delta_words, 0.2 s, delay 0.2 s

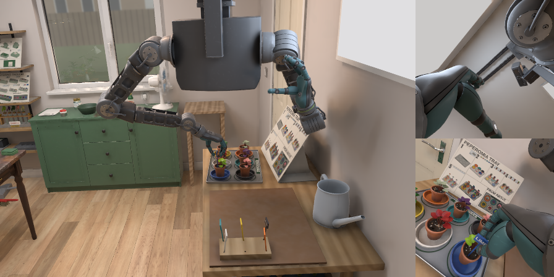R 16 649 1505, 13 99 9, 99 -14 6, 20, tips 15 29 125, 21 64 125, 4 65 125, -13 65 121. L 225 206 1091, -88 -42 -22, -44 89 7, 96, tips 15 12 123, 21 -106 124, 4 -106 125, -13 -107 122. Base. Camera 1688, -2 36 93, 100 4 0

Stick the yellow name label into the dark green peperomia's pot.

R right 8 up 23 near 67 cw 1 open 4t500498500i500502500m500502500r500502500 L right 0 B500500500
